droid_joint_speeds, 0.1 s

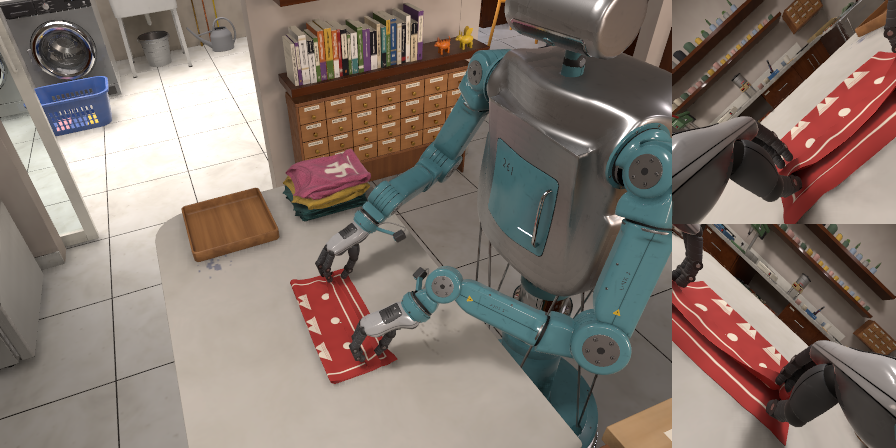R joints 14 23 -31 110 -3 -60 38, 501 -160 24, 25 5 -97, 97 5 25, 24, tips 15 28 124, 21 67 125, 4 66 125. L joints 26 18 -46 103 -10 -65 51, 516 83 24, 25 -5 -97, -97 5 -25, 23, tips 15 -28 125, 21 -66 126, 4 -66 126. Torso joints 323. Base. Camera 760 735 899, -23 -76 -61, -94 34 -7

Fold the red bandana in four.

[0.23, -0.02, 0.02, -0.08, 0.45, -0.44, -0.15, 0.66, 0.000, -0.022, 0.001, 0.000, 0.028, 0.000, 0.000, 0.021, 0.001, 0.17, -0.06, 0.08, -0.09, 0.46, -0.32, -0.21, 0.66, 0.000, 0.026, 0.001, 0.001, -0.022, 0.000, 0.000, -0.022, 0.001, 0.000, 0.000, 0.000, 0.00]
